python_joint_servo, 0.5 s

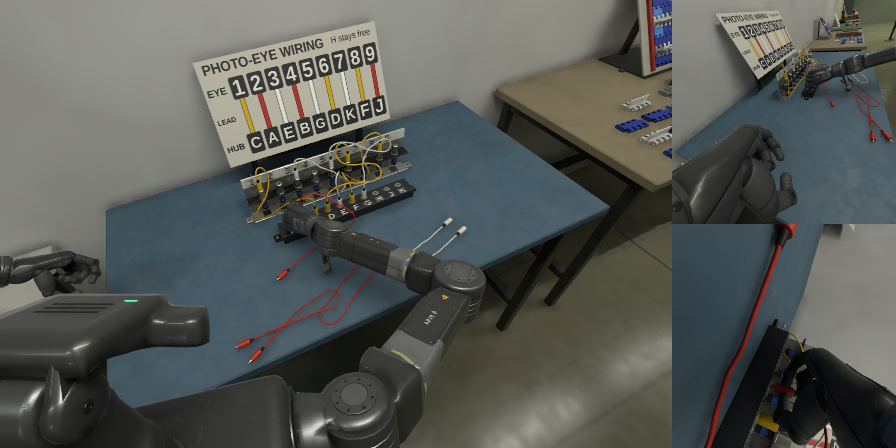R joints 69 51 -78 98 14 -24 -12, 654 -207 52, 89 -24 -39, 26 96 1, 1, tips 17 35 105, 21 58 107, 7 45 63, -10 43 56, -22 42 51. L joints 87 75 -71 104 120 -67 0, 431 270 162, -27 -39 -88, -82 57 0, 8, tips 17 -30 106, 18 -64 108, 6 -43 74, -10 -40 66, -21 -40 59. Torso joints 245. Base. Camera -78 -198 785, 67 -10 -74, -21 -98 -6
right.servo_j([1.207, 0.892, -1.364, 1.704, 0.245, -0.422, -0.201])
right.gripper.move(0.001)
right.move_thumb(0.017, 0.035, 0.105)
right.move_index(0.021, 0.058, 0.107)
right.move_middle(0.007, 0.045, 0.063)
right.move_ring(-0.010, 0.043, 0.056)
right.move_little(-0.022, 0.042, 0.051)
left.servo_j([1.519, 1.317, -1.233, 1.810, 2.094, -1.165, -0.009])
left.gripper.move(0.008)
left.move_thumb(0.017, -0.030, 0.106)
left.move_index(0.018, -0.064, 0.108)
left.move_middle(0.006, -0.043, 0.074)
left.move_ring(-0.010, -0.040, 0.066)
left.move_little(-0.021, -0.040, 0.059)
torso.move(0.245)
base.move(0.000, 0.000, 0.000)

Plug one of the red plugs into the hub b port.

right.servo_j([1.202, 0.893, -1.365, 1.702, 0.243, -0.420, -0.201])
right.gripper.move(0.000)
right.move_thumb(0.021, 0.054, 0.095)
right.move_index(0.022, 0.039, 0.096)
right.move_ring(-0.010, 0.042, 0.056)
right.move_little(-0.021, 0.042, 0.051)
left.gripper.move(0.009)
left.move_thumb(0.017, -0.029, 0.107)
left.move_ring(-0.010, -0.041, 0.065)
